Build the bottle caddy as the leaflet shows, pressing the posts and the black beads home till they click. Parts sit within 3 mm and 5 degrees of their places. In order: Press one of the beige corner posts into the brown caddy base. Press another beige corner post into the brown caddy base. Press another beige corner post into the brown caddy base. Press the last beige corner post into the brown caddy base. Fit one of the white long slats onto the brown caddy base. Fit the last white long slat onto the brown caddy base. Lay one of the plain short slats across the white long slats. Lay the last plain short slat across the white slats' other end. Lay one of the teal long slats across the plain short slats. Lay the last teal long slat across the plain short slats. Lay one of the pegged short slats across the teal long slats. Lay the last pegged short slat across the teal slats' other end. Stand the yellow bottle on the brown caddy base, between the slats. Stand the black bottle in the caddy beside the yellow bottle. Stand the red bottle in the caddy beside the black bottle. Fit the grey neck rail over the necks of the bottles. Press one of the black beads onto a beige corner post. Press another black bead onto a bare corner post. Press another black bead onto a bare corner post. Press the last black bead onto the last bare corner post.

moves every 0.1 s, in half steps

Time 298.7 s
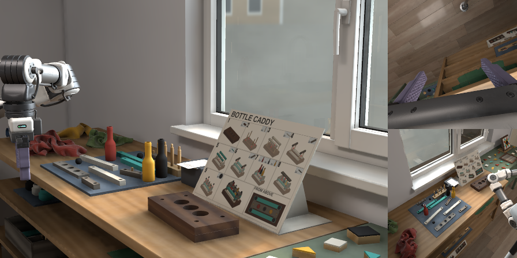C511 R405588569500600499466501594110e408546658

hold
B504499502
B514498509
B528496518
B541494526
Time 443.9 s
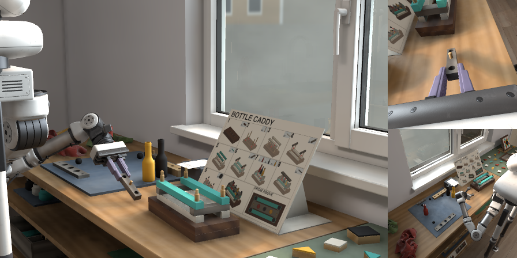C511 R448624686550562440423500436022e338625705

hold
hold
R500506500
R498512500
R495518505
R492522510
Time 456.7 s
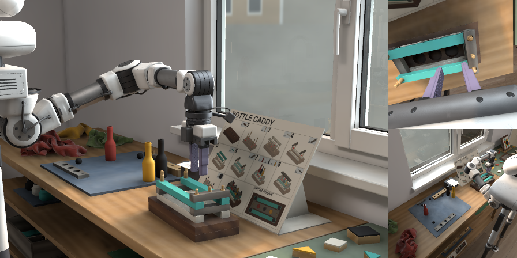C511 R505601614501600499546499411037e454545690

B500533500
B500528500
B500520500
B500511501
hold
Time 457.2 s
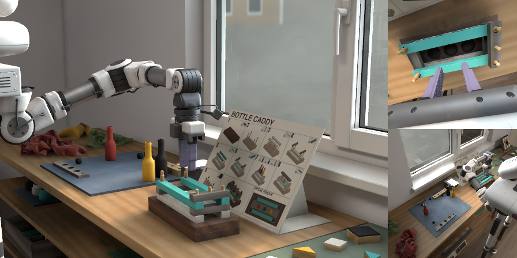C511 R498600626501600499546499411037e447545701

hold
hold
hold
hold
R498500517500504500500
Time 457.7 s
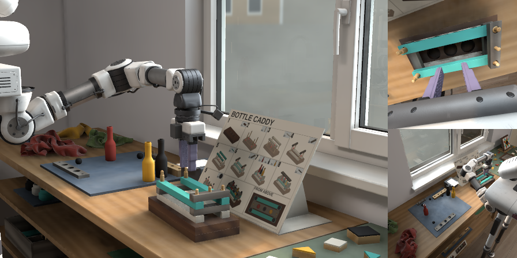C511 R498600626501600499546499411037e447545701

R493498536500508500500
R488498566500514500500
R483496590500520500500
R480496605500524500500
R480496609500524502500
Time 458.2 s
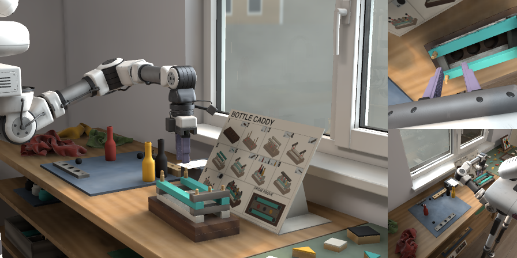C511 R494600647501600499531499405037e438545716

R480498609500524502500
R480496607500524500500
R478496609500524500500
R478496609500524502500
R480498609500524502500
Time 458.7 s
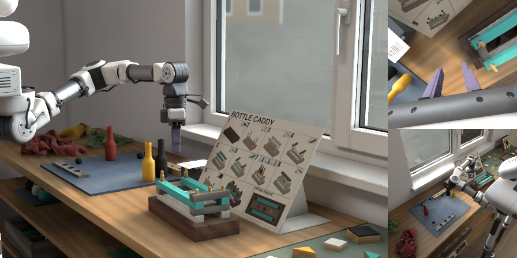C511 R488599676501600499509499400037e421548734

R482496608500524500500
R480496609502524500500e440520544
R480496609502524500500
R480498607500524502500
R480496609500524502500
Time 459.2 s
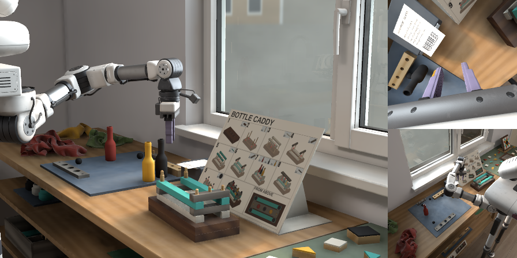C511 R484598703501600499488499401037e405553745

R480496609500524500500
R480498609500524500500
R480498609500524500500
R478498607500526500500e454498512
R478500609502526500500e457486507
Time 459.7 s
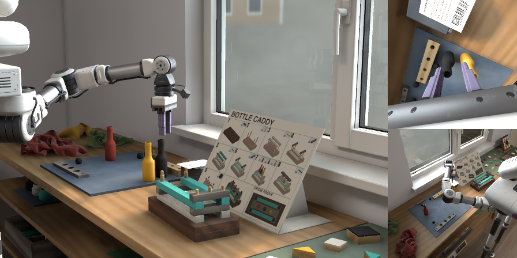C511 R478597732500600499466499406037e391556751

R480502609502524500500e464492506
R482506608500524500500
R480514609500524500500
R480520607502524500500
R480524605502524500500
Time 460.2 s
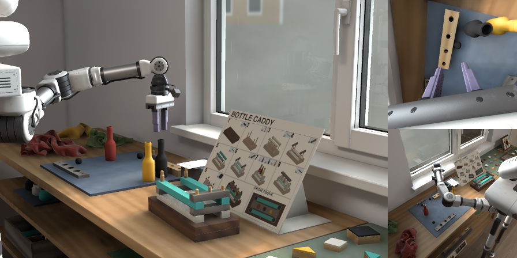C511 R472600761500600499446500416037e384557753

R482526604502524500500
R482528604502524500500
R482530604500526500500
R482530604500526500500
R482528604502524500500
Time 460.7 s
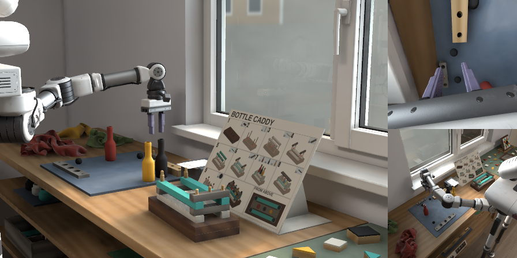C511 R466608792500600499427499432037e385563753

R483530602502524500500
R485536591502522500500
R489542574502518500500
R495542544
R498536519502504500500
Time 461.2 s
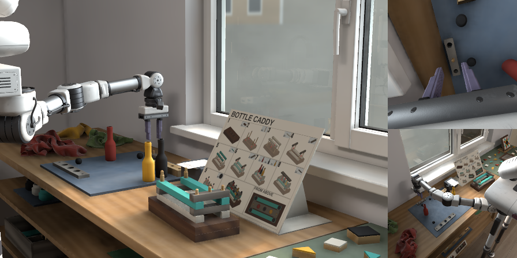C511 R463618810500600499418500443037e394568752

R501520504
R502508500
hold
hold
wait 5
R500510500
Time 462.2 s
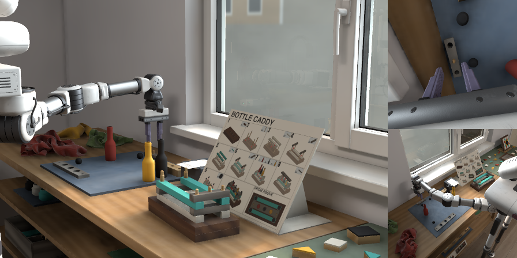C511 R463620810500600500417500444037e394569752

R498524498
R496540499
R496548499
R498550498
R498546500
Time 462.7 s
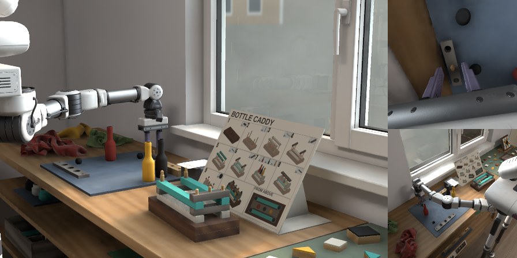C511 R462630810500600500417500444037e392574753

R500536500
R500528500
R500514500
hold
hold
R500500500500500500463
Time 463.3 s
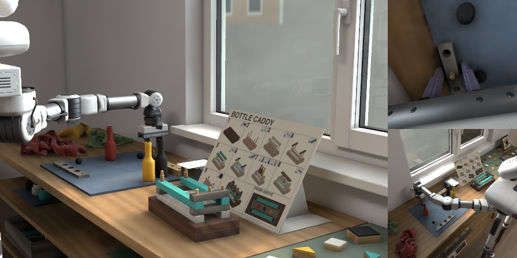C511 R462636810500600500417500444037e391577753

hold
hold
hold
hold
hold
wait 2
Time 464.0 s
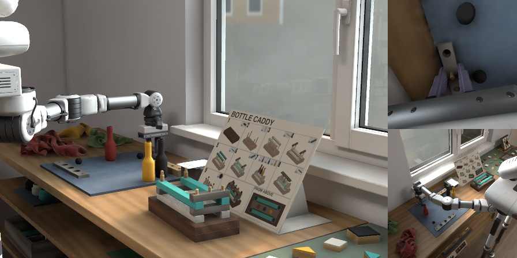C511 R462636810500600500417500444022e392577753

R500484500
R500464498500498502500
R501434487500496500500
R506416472500492500500
R507416449500486500500
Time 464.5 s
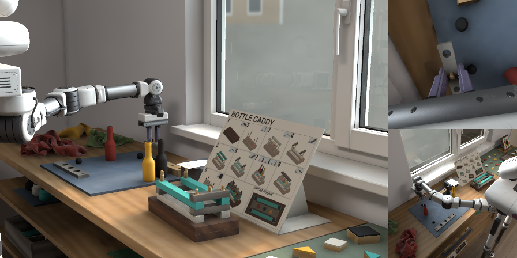C511 R463621806500600500420500440022e390571753

R513428426498480500500
R515444409498476500500
R517456400500474500500
R516464396500472500500
R516464396498472500500
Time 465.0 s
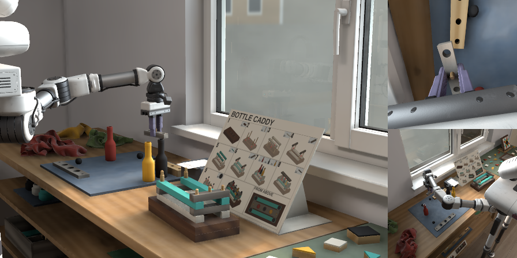C511 R467608781500600501436501423022e382563754

R516466396498472500500e496488499
R518466396498472500500e503486497
R518470394498470498500
R520474393498470498500
R520480391498472500500
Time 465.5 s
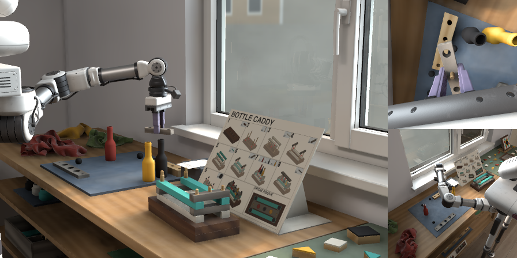C511 R472600753501600500458501409022e382558753

R520482391500472500500
R518484392500472500500
R518488392498472500500
R518494392498472500500
R520496391500472500500
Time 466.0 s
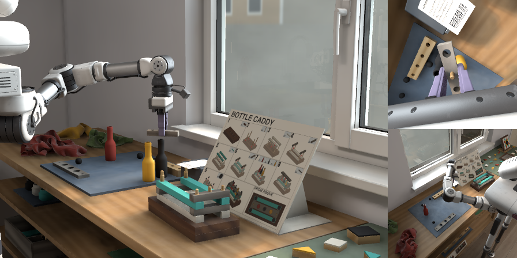C511 R477597724501600500483500401022e390552750

R518498392500472500500
R518498392500472498500
R518500392498472498500
R520498391498472498500
R520498391500472500500
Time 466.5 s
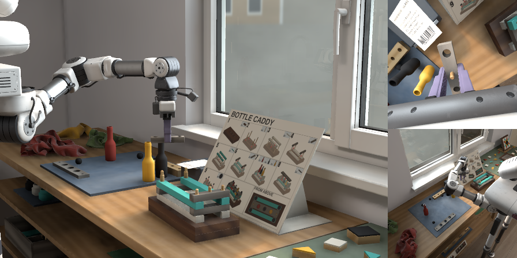C511 R482596695501600500509500400022e403545743

R518498392500472500500e568498465
R518500392500472500500e572516466
R520500393500472498500e571506458
R520498391500472498500
R518500394500474500500e568498444
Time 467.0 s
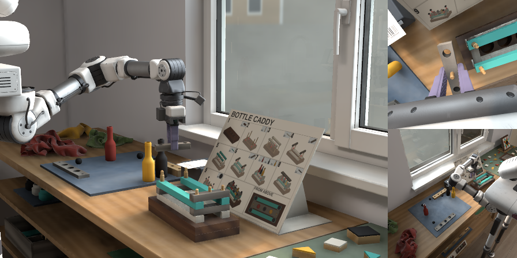C511 R487596666501600501534500406022e422544732

R516510404500476500500e567520451
R513522419498480498500e554522458
R507530449498486498500
R504532479
R501520496
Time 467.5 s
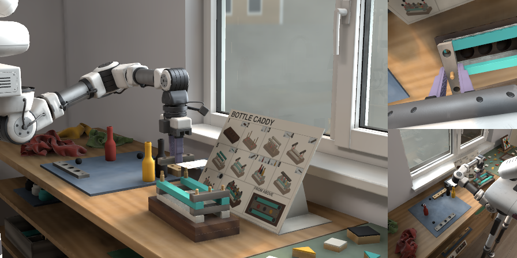C511 R490602651502600500546499411022e434548723

R500508500
hold
hold
R496506501
R494514499
R493520497500500502500
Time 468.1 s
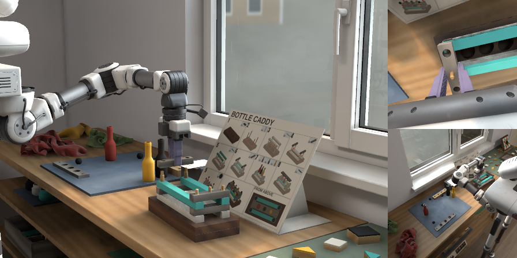C511 R489604651502600500546499411022e434549723

R494522499
R496522499
R498522500
R500520500
R502520500
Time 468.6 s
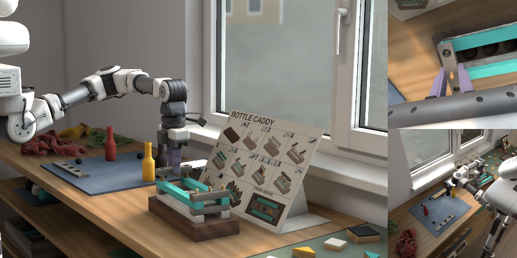C511 R488610651501600500546500411022e434552724

R500522500
R500522500
R500512500
R500504500
hold
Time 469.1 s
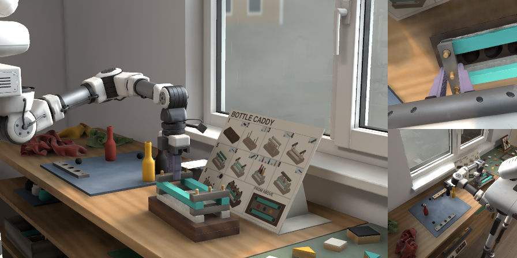C511 R488614651501600500546500411022e435553724

hold
R500500500500500500516
hold
hold
hold
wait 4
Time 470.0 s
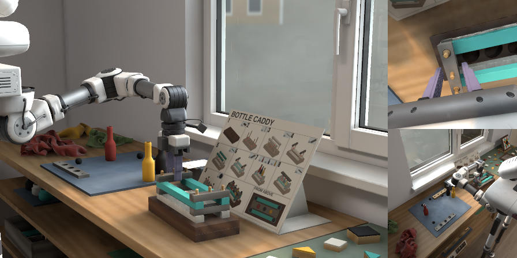C511 R488614651501600500546500411038e435553724

R500486500
R500466500
R500438502
R498416509
R493408524
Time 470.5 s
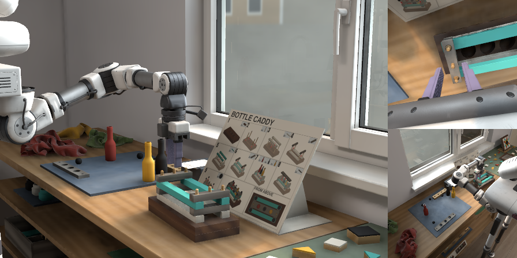C511 R488605651501600500546499411038e433548724

R487414542e465470520
R477434566e453484537
R471458586
R470478597
R468490599
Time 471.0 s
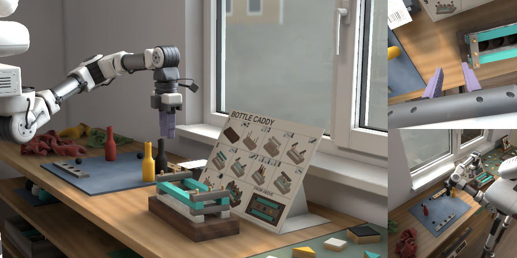C511 R482587670501600500546499411038e419543734

R468494599
R468494599
R468494599500502502500
R466496599
R468496599e433522533
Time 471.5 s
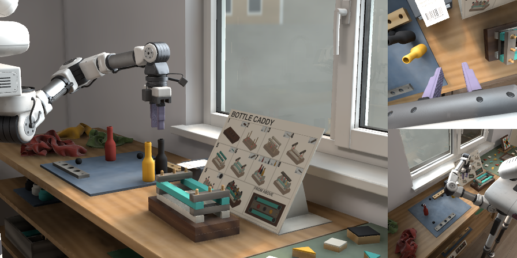C511 R473585697501600500545499411038e399547745

R468496599
R470502599e430502519
R469514595e429490511
R473540575e443508512
R483564553
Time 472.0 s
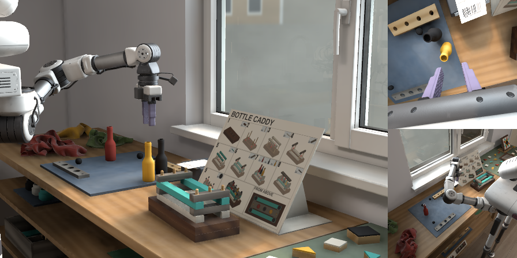C511 R465587720500600500545500411038e382550751

R492562528
R498542511
R498520500
hold
hold
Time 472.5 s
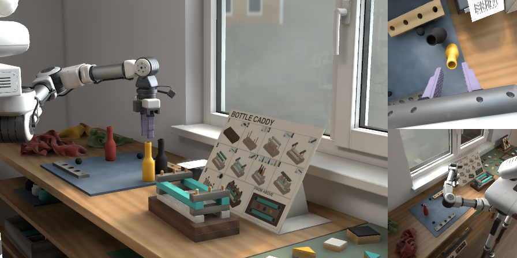C511 R464598725500600500545500411038e379554753

R502500500
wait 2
R500514500
R500530502
R500544502
R500550500
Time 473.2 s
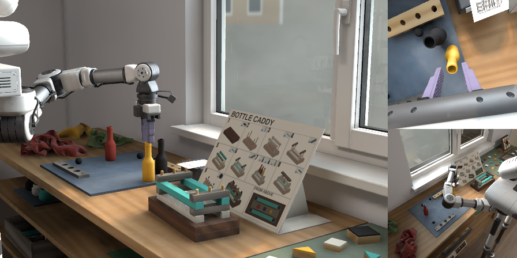C511 R464604725500600500545500411038e379557753

R498546500
R498534500
R500520500
hold
hold
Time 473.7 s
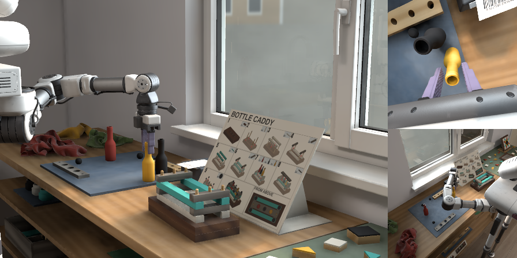C511 R464612725500600500545500411038e378561754

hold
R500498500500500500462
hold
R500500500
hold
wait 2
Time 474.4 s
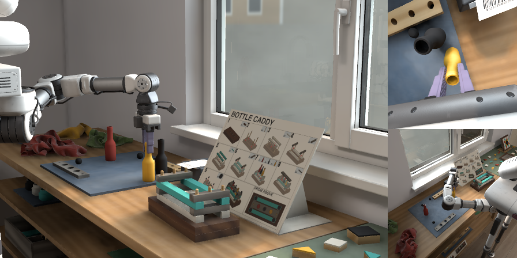C511 R464611725500600500545500411022e378561754

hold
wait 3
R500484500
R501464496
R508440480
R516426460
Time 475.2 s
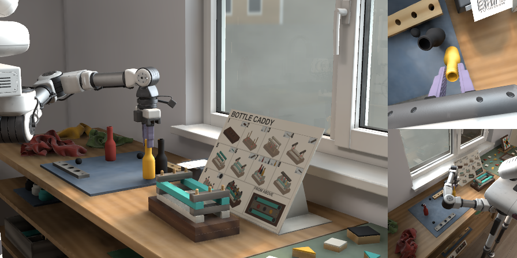C511 R464604724501600500545500411023e380557753

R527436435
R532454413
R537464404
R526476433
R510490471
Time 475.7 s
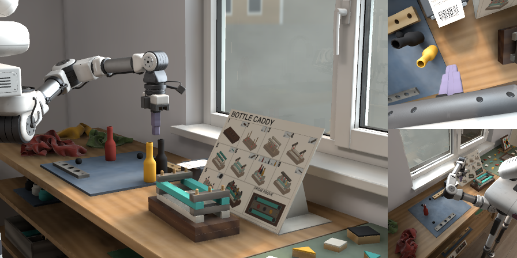C511 R472592704500600501545500411000e394547747

hold
hold
R496504509500500500538
R492508522
R485514544
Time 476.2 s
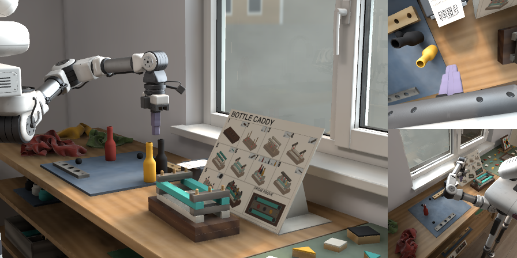C511 R472592705500600500545500411000e393548748

R479520562
R474522571
R476522567
R482516551
R491510533
